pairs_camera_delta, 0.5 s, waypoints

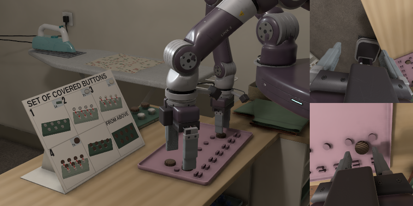R 252 90 1806, 0 95 32, 50 -28 82, 51. L 57 114 1084, 0 94 33, -32 -31 89, 94. Base. Camera 1503, 0 -94 -33

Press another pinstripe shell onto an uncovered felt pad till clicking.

R: position x=+1 y=+24 z=+9 | L: position x=+0 y=+0 z=+0 rotation rx=+0.0 ry=+0.0 rz=+0.1 | base forward=+0 left=+0 turn_left=+0.0
